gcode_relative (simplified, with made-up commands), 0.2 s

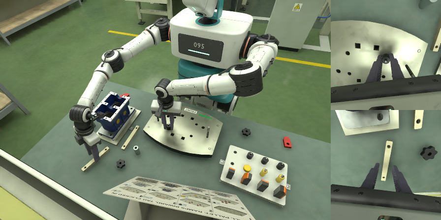R 681 -276 46, 20 -4 -98, 18 98 0, 42. L 382 -40 61, 0 -1 -100, 34 -94 0, 23. Base. Camera 818 277 796, -53 -39 -75, -51 85 -8

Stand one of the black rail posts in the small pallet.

T2 G91 G1 X0.0 Y0.0 Z0.0 A0.0 B0.0 C0.0 S36.9
